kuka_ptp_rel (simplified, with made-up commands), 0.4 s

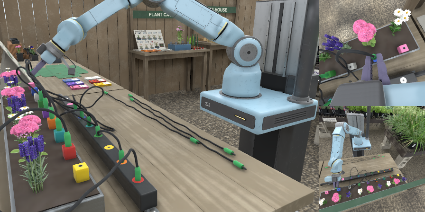R joints 29 53 15 70 -10 15 -14, 793 -255 172, 71 -12 -69, -17 -99 0, 10. Torso joints 517. Base. Camera 886 800 352, -47 -83 -30, -87 49 0

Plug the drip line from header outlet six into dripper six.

PTP_REL {A1 0.41, A2 1.15, A3 0.63, A4 -0.39, A5 0.08, A6 0.29, A7 -0.32}
GRIP(0.1)
